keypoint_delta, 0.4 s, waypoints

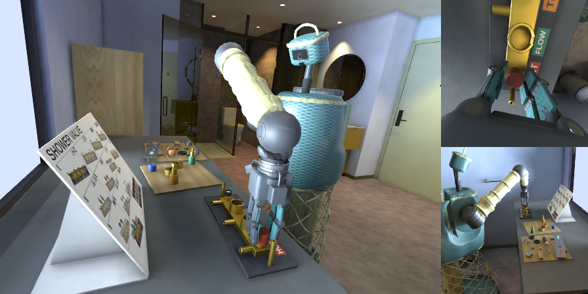R 124 303 438, 0 100 0, 98 0 18, 36. Base. Camera 364, 2 25 97, 100 -9 0

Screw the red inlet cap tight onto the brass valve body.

R500499500524500464480500533
